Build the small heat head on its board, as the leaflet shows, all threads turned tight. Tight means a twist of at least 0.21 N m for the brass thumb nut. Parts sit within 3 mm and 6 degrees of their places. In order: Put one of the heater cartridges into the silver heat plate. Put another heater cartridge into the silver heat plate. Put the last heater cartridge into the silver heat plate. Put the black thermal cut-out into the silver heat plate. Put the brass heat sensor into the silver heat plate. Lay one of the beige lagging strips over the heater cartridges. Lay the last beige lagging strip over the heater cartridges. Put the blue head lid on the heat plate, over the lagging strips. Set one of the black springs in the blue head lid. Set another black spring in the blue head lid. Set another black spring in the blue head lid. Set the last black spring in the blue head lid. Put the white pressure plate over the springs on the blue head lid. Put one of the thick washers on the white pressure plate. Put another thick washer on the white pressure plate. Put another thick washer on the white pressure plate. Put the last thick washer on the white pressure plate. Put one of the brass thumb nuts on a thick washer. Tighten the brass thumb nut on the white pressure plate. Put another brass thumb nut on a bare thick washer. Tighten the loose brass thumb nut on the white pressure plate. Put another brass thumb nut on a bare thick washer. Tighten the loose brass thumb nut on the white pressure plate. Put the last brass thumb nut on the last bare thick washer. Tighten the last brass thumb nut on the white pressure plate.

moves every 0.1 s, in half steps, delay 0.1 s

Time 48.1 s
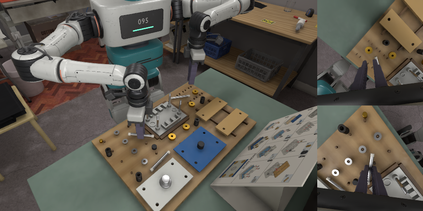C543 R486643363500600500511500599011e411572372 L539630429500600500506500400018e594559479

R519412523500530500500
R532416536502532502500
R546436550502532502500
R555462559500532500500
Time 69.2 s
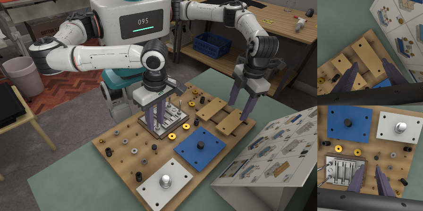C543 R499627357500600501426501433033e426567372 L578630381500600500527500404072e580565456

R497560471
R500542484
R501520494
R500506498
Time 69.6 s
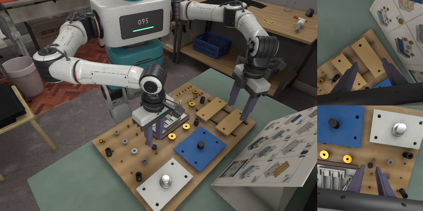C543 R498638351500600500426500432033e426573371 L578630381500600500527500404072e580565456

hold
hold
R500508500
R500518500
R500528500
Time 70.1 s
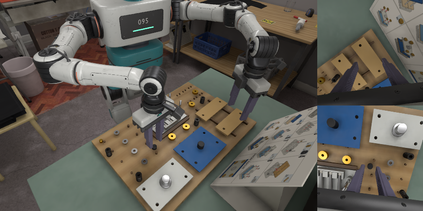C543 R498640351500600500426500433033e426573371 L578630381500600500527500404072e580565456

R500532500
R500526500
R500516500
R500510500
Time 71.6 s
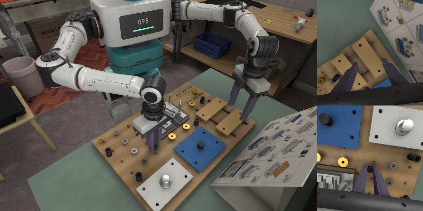C543 R498646351500600500426500433018e426577371 L578630381500600500527500404072e580565456

R499446506
R499428512
R499420528
R497420544
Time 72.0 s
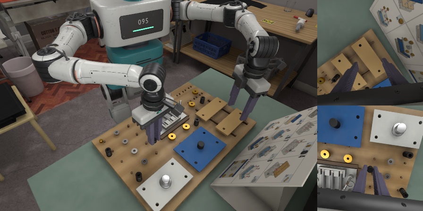C543 R498637352500600500426500433018e425572371 L578630381500600500527500404072e580565456

R494436562e494464503
R495460574e492472503
R495492574
R494518566
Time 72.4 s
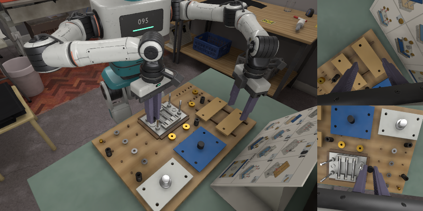C543 R497621365500600499426500433018e423564372 L578630381500600500527500404072e580564456

R496544548
R499558528
R499552512502500500500
R500538502
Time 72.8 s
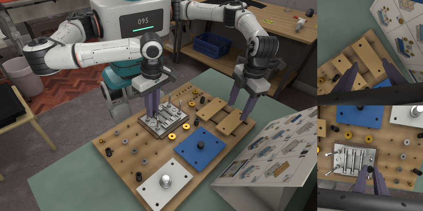C543 R496629376500600500426500433018e422568371 L578630381500600500527500404072e580564456

R500520500
hold
hold
R500510500
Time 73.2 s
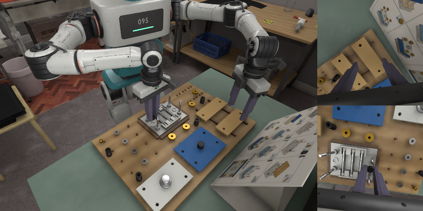C543 R496634376500600500426500433018e421571371 L578630381500600500527500404072e580564456

R500522500
R500530500
R500530500
R500522500
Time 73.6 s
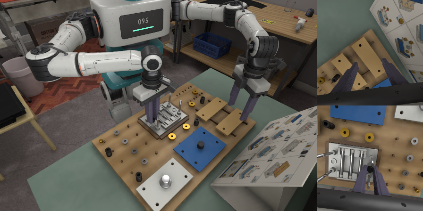C543 R496637376500600500426500433018e421573371 L578630381500600500527500404072e580564456

R500512500
R500508500
R500508500
hold
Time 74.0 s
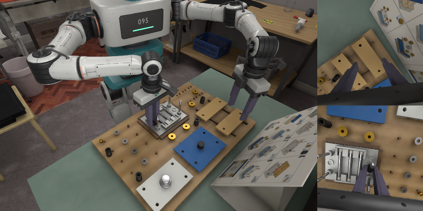C543 R496642376500600500426500433018e421574371 L578630381500600500527500404072e580564456

hold
hold
R500500500500500500510
R500500500500500500508
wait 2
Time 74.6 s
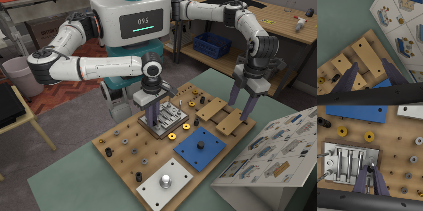C543 R496643376500600500426500433018e421575371 L578630381500600500527500404072e580564456

hold
hold
R500492500
R500478500500502500500
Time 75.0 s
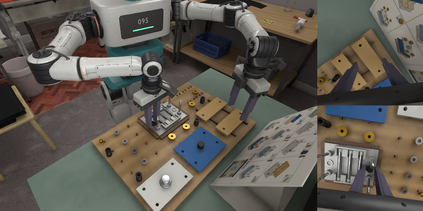C543 R496642376500600500426500433026e421575371 L578630381500600500527500404072e580564456

R500472500500512500500
R496474498500526500500
R493478495500534500500
R488482497500536500500
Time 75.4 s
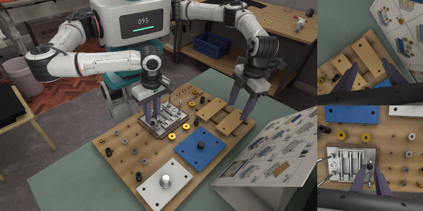C543 R496637376500600500418500443026e421572371 L578630381500600500527500404072e580564456

R485486494500536500500
R479488491500536500500e482488502
R473490489500536500500e471486503
R469492488500536500500
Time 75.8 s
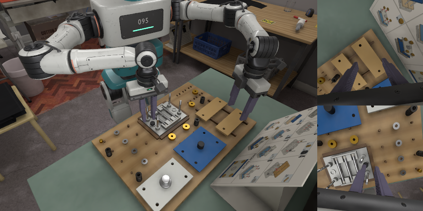C543 R492634374500600500405500468026e418570371 L578630381500600500527500404072e580565456

R467496488502536500500
R466498486502536500500
R464500485500536500500
R464502485500536500500
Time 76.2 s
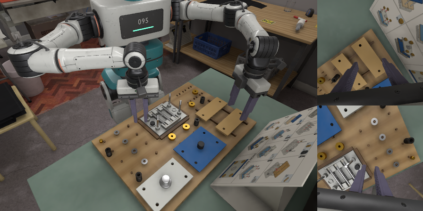C543 R485633372500600500400500492026e410569372 L578630381500600500527500404072e580564456

R464504485500536502500
R463506487500536502500
R464506485500536500500
R464506485500536500500
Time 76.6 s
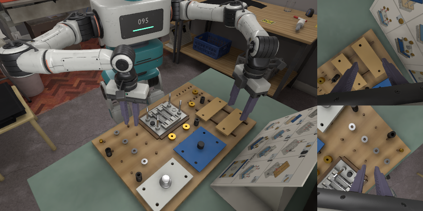C543 R477634369500600500402500520026e402570373 L578630381500600500527500404072e580564456

R464506485500536500500
R466506486500536500500
R466506486500536500500
R463506487500536500500
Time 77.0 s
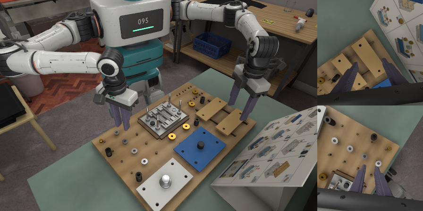C543 R468635365500600500413500550026e395571376 L578630381500600500527500404072e580564456

R463506487500536500500
R466508486500536500500
R466508486502536502500
R466506486502536502500
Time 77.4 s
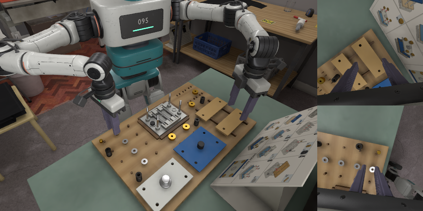C543 R460637362500600500431500572026e387572379 L578630381500600500527500404072e580564456

R467506486500536500500e472498515
R469506488498536500500e474494515
R473504491500536500500
R477502491500536500500
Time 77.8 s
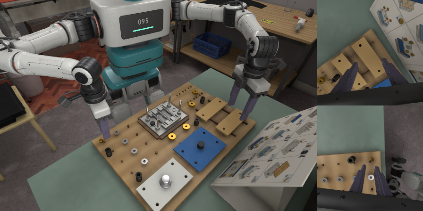C543 R454638360500600500450500587026e382572382 L578630381500600500527500404072e580565456

R479502491500536500500
R483502494500536500500
R487500494500536500500
R491500495500536500500
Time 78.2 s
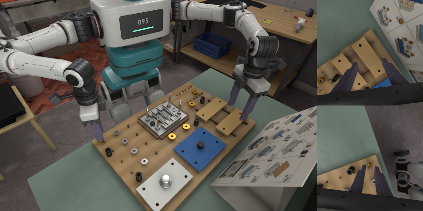C543 R449638358500600500480500598026e379573384 L578630381500600500527500404072e580565456

R494500497500526500500
R496500500500512502500
hold
hold
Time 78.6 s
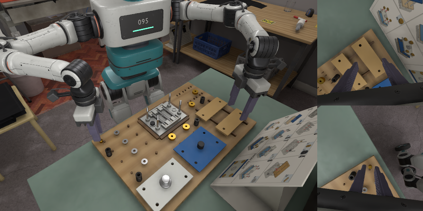C543 R447638357500600500496500600026e378573384 L578630381500600500527500404072e580565456

R504510500500506500492
R506520501500512498500
R504526500500512500500
R500530502500508500500
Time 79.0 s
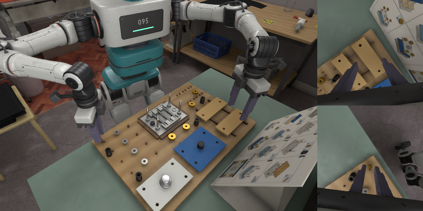C543 R448640357500600500501500600026e378574384 L578630381500600500527500404072e580565456

R500526502
R500518500
hold
R500502500
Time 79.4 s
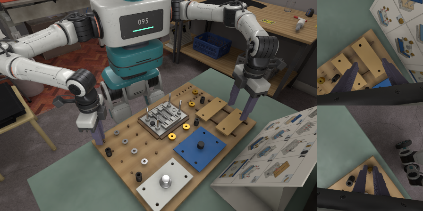C543 R448646358500600500504500600018e378575384 L578630381500600500527500404072e580565456

R500500500500500500491
hold
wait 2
R500498500
R500484500
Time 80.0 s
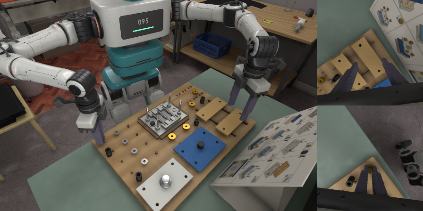C543 R448646358500600500504500600012e378575384 L578630381500600500527500404072e580565456

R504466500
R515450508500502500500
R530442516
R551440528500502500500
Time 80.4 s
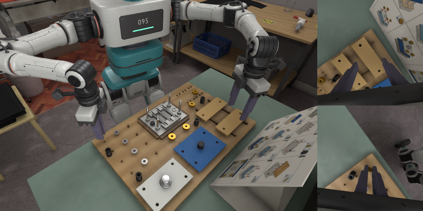C543 R451638359500600500505500600012e379574383 L578630381500600500527500404072e580565456

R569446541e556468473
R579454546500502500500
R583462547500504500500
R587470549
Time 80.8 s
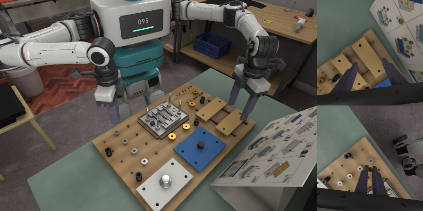C543 R466626367500600499507501600012e390568378 L578630381500600500527500404072e580565456

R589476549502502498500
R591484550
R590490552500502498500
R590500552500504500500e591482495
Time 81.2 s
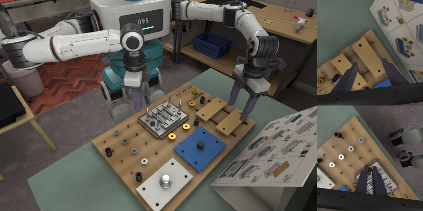C543 R486622378500600500508500600012e409564373 L578630381500600500527500404072e580565456

R590508552
R589518549500502498500
R585528547
R575538542500502498500
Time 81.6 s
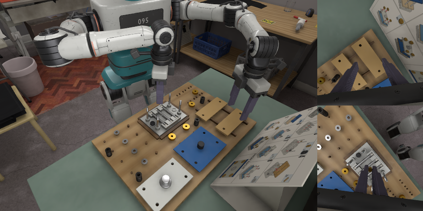C543 R503623388499600500510500599012e431561373 L578630381500600500527500404072e580564456

R564544536500504498500
R545540526
R528530516498502498500
R513516508
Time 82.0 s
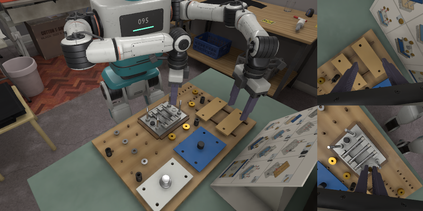C543 R517632396499600500512500599012e445565376 L578630381500600500527500404072e580564456

hold
R500500500
hold
R500502500
R498512500
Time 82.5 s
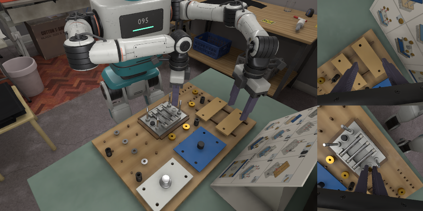C543 R519634397500600500513500599012e447566376 L578630381500600500527500404072e580564456

R498522500
R500528500
R500528500
R500522500
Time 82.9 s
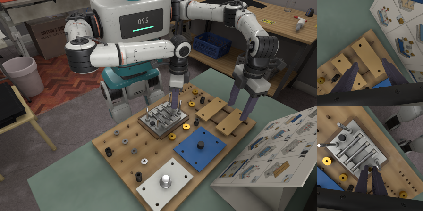C543 R519639397500600500513500599012e447568376 L578630381500600500527500404072e580564456

R500514500
R500510500
R500508500
hold
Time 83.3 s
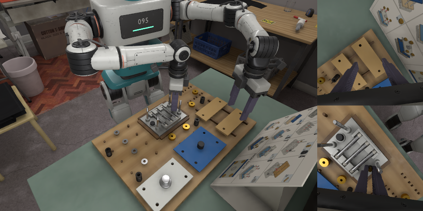C543 R519642397500600500513500599012e447570376 L578630381500600500527500404072e580564456

hold
R500500500500500500510
R500500500500500500509
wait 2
R500498500
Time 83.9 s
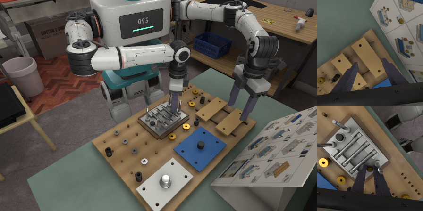C543 R519643397500600500513500599022e447570376 L578630381500600500527500404072e580564456

R500484500
R500464498
R500438498
R500418500
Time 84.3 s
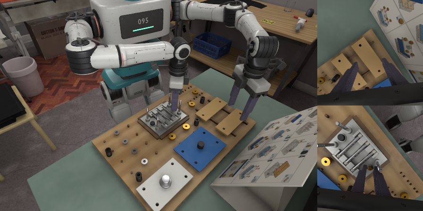C543 R519639397500600500513500599021e447568376 L578630381500600500527500404072e580564456

R499416496500492500500
R496426487500482500500
R487446462500476500500
R478466437500470502517
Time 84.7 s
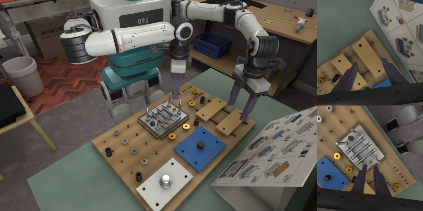C543 R519621396501600500506500600021e446560377 L578630381500600500527500404072e580564456

R470486416500466502500
R468500403500466500500
R466512401500468500500
R466518401500468500500
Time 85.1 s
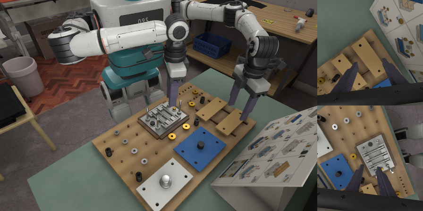C543 R513617381500600500485500599038e438561374 L578630381500600500527500404072e580564456

R466522401498466500500
R466524401498466500500 L500502500500498500500
R466524401498466502500 L500504500500486500500
R468524403498466502500 L500510500500474500500
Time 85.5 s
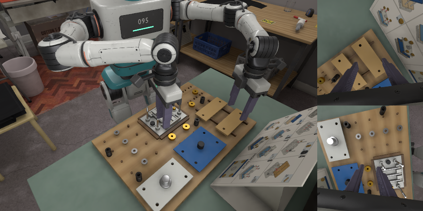C543 R505621356500600500458500591038e432565372 L578630381500600500527500404072e580564456

R468524403498466500500 L500516500500470502500
R468526403498466500500 L500520500500470500500
R467524407498468500500 L500520500500470500500
R472518416498466500500 L500520500500470500500
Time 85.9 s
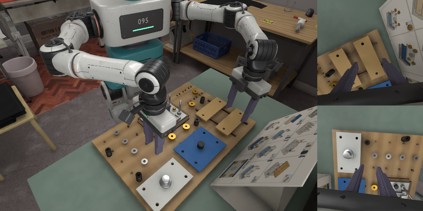C543 R497627335500600501436500577038e433568372 L578633381500600500547500412072e580566456

R480512435498466500500 L500516500500470500500
R487506458498468500500 L500512500500472500500
R495502479498480502500 L500506500500484500500
hold
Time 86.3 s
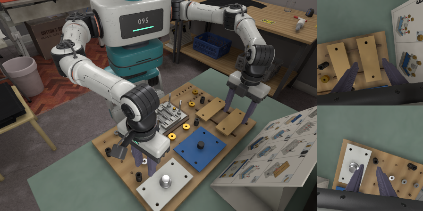C543 R492630321500600501419500559038e439570373 L578637381500600500566500425072e580567456

R502500498498500500500
hold
L500502500
L500508502
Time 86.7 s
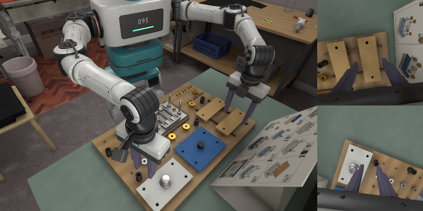C543 R492630320500600500417500557038e440569373 L578637381500600500567500426072e580567456

L500518502
L498526500
L498530500
L500526500
